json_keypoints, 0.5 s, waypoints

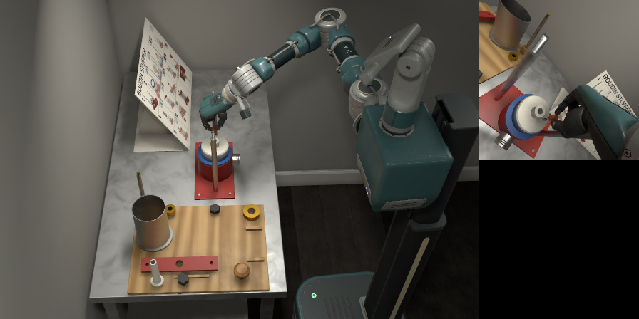R 468 -367 177, 0 -17 -99, 100 4 0, 1, tips 16 34 124, 16 58 126, 6 43 68, -10 41 60, -22 41 54. Base. Camera 518 886 1428, -7 -66 -75, -99 11 0
{"arm": {"points": [467.6, -347.4, 295.7, 457.3, -367.8, 177.4, 478.8, -367.1, 177.4], "thumb": [16.3, 34.2, 124.4], "index": [15.7, 57.8, 125.9], "middle": [6.2, 43.5, 67.5], "ring": [-10.0, 41.2, 60.0], "little": [-21.7, 40.8, 54.2]}, "base": [0.0, 0.0, 0.000]}

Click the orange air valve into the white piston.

{"arm": {"points": [468.1, -347.0, 292.2, 458.4, -367.3, 173.9, 478.4, -366.6, 173.9], "thumb": [15.3, 39.2, 123.4], "index": [16.2, 53.5, 124.6], "middle": [6.2, 43.5, 67.6], "ring": [-10.1, 41.1, 60.0], "little": [-20.7, 39.8, 54.2]}, "base": [0.1, 0.0, 0.000]}
